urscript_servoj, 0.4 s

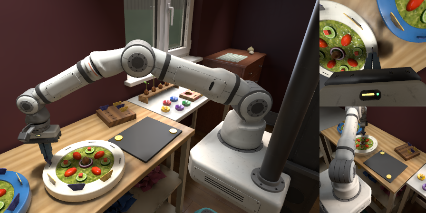R joints -43 64 54 1 62 -94, 586 490 887, -1 0 -100, 69 72 -1, 2. Torso joints 545. Base. Camera -101 689 1406, 56 -69 -45, -77 -64 3
servoj([-0.7471, 1.1224, 0.9462, 0.0112, 1.0821, -1.6325])
rq_move(250)
set_torso([0.545])
set_base([0.000, 0.000, 0.0000])

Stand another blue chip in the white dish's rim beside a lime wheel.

servoj([-0.7480, 1.1244, 0.9471, 0.0111, 1.0785, -1.6316])
rq_move(241)
set_base([0.000, 0.000, -0.0002])
